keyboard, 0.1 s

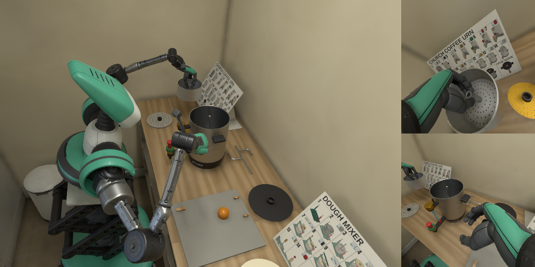R -1 702 769, -35 81 47, 86 8 50, 31, tips 15 24 125, 24 69 126, 6 70 126, -10 40 66, -22 39 60. L -17 801 1410, 0 100 -2, -89 -1 -47, 9, tips 15 -33 124, 24 -58 125, 6 -58 125, -10 -41 57, -22 -42 51. Base. Camera 1034, 4 64 77, 100 -6 0

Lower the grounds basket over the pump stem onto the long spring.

R> x1 L> d7 r15 s20 e2 l1 x9
